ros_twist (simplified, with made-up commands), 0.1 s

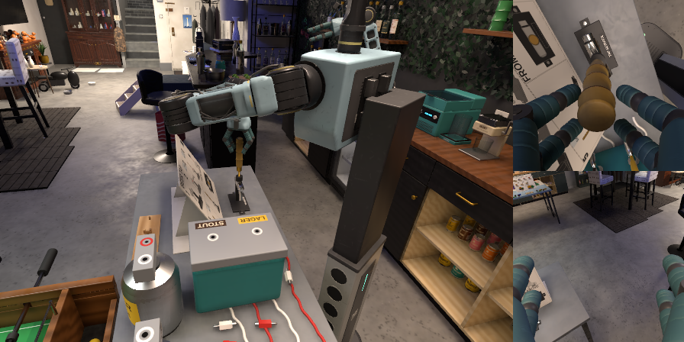R 433 -399 638, 83 44 -35, 45 -89 -7, 112, tips 19 -66 131, 19 66 131, -19 66 131, -19 -66 131. L 377 92 269, 0 0 -100, -84 -54 0, 30, tips 19 23 131, 19 -23 131, -19 -23 131, -19 23 131. Base. Camera -352 790 735, 59 -65 -49, -72 -69 4

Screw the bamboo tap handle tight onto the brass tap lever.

right_twist: {linear: {x: 0.000, y: 0.000, z: 0.000}, angular: {x: 0.00, y: 0.00, z: 0.00}}
right_gripper: {position: 0.112}
right_thumb: {thumb_x: 0.000, thumb_y: 0.000, thumb_z: 0.000}
right_index: {index_x: 0.000, index_y: 0.000, index_z: 0.000}
right_middle: {middle_x: 0.000, middle_y: 0.000, middle_z: 0.000}
right_ring: {ring_x: 0.000, ring_y: 0.000, ring_z: 0.000}
left_twist: {linear: {x: -0.006, y: -0.006, z: -0.010}, angular: {x: 0.01, y: -0.01, z: 0.06}}
left_gripper: {position: 0.020}
left_thumb: {thumb_x: 0.000, thumb_y: -0.042, thumb_z: -0.010}
left_index: {index_x: 0.000, index_y: 0.082, index_z: -0.010}
left_middle: {middle_x: 0.000, middle_y: 0.078, middle_z: -0.020}
left_ring: {ring_x: 0.000, ring_y: -0.078, ring_z: -0.020}
cmd_vel: {linear: {x: 0.000, y: 0.000}, angular: {z: 0.00}}
